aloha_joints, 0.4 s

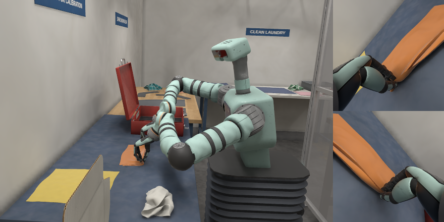R joints 98 56 -92 122 74 -86 123, 502 -102 22, 0 0 -100, 100 1 0, 0, tips 12 30 105, 18 40 105, 4 42 106. L joints 67 50 -55 122 77 -114 115, 499 112 22, 0 0 -100, -100 -2 0, 0, tips 13 -30 105, 18 -42 105, 4 -42 105. Torso joints 190. Base. Camera 346 1336 528, 4 -97 -23, -100 -5 4
[1.178, 0.866, -0.961, 2.130, 1.342, -1.996, 2.014, 0.00, 0.013, -0.030, 0.105, 0.018, -0.042, 0.105, 0.004, -0.042, 0.105, 1.717, 0.986, -1.600, 2.126, 1.286, -1.497, 2.140, 0.00, 0.012, 0.030, 0.105, 0.018, 0.040, 0.105, 0.004, 0.042, 0.106, 0.190, 0.000, 0.000, 0.000]

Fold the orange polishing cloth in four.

[1.168, 0.867, -0.971, 2.150, 1.338, -2.006, 2.035, 0.00, 0.013, -0.041, 0.101, 0.017, -0.035, 0.102, 0.004, -0.040, 0.104, 1.709, 0.985, -1.606, 2.148, 1.278, -1.511, 2.166, 0.00, 0.013, 0.043, 0.100, 0.017, 0.033, 0.102, 0.004, 0.037, 0.103, 0.190, 0.000, 0.000, 0.000]
